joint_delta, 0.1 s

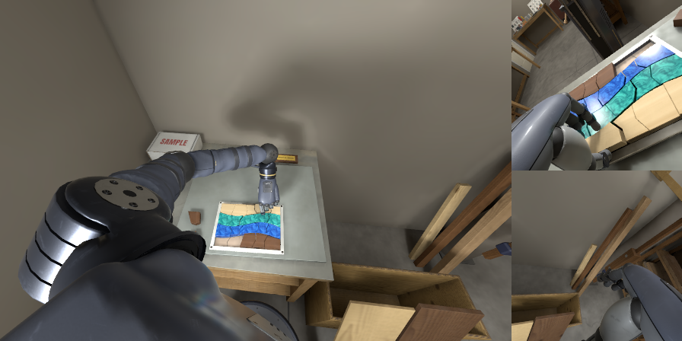R joints 52 73 -25 118 -109 90 -146, 487 -363 438, 0 0 -100, 100 0 0, 96, tips 15 -12 123, 21 106 124, 4 106 125, -13 107 122, -28 104 102. L joints 38 42 -56 72 89 -92 -120, 426 278 46, 0 1 -100, 76 65 0, 19, tips 15 -23 124, 15 -69 125, 6 -45 63, -11 -42 56, -22 -42 51. Torso joints 829. Head 40 50. Camera 109 50 736, 49 41 -77, 64 -77 0

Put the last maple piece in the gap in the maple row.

R500500500501500500500500 L496520512534512498530507t500507500i500493500m500500502r500500501l501501501
